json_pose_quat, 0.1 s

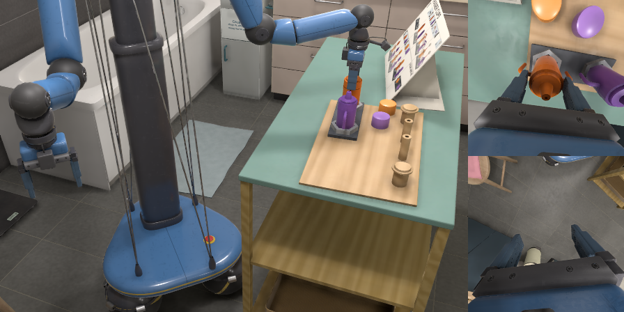R 481 -332 181, 0 0 -100, 0 100 0, 94. L 211 654 121, 0 0 -100, 77 -64 0, 67. Base. Camera 1465 -259 886, -76 29 -58, 37 93 -2
{"right": {"position": [0.481, -0.332, 0.181], "rotation": [0.000, 0.000, -1.000, 0.000], "gripper": 0.094}, "left": {"position": [0.211, 0.654, 0.121], "rotation": [0.001, -0.906, -0.423, 0.002], "gripper": 0.067}, "base": [0.000, 0.000, 0.000]}

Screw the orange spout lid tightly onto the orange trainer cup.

{"left": {"position": [0.212, 0.654, 0.122], "gripper": 0.027}}
